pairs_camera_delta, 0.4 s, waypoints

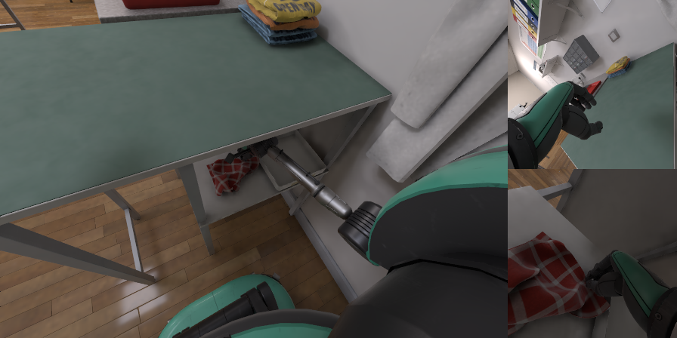R -36 -42 788, -2 52 86, -47 -76 45, 0, tips 16 44 124, 22 52 126, 4 50 124, -12 49 122, -28 51 109. L -315 -113 157, 11 7 99, -39 92 -2, 35, tips 15 -22 124, 21 -72 126, 4 -72 126, -13 -73 122, -28 -74 109. Base. Head -28 45. Camera 1195, 11 -55 -83

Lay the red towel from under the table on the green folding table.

R: position x=-3 y=-1 z=+4 rotation rx=+0.0 ry=+0.1 rz=+0.1 grip=+46 thumb thumb_x=-1 thumb_y=-29 thumb_z=+0 index index_x=-2 index_y=+25 index_z=-1 middle middle_x=+0 middle_y=+25 middle_z=+1 ring ring_x=+0 ring_y=+27 ring_z=+0 little little_x=+1 little_y=+23 little_z=+0 | L: position x=+0 y=+0 z=+0 grip=+1 thumb thumb_x=+0 thumb_y=+0 thumb_z=+0 index index_x=+0 index_y=+0 index_z=+0 middle middle_x=+0 middle_y=+0 middle_z=+0 ring ring_x=+0 ring_y=+0 ring_z=+0 little little_x=+0 little_y=+0 little_z=+0 | base forward=+0 left=+0 turn_left=+0.0
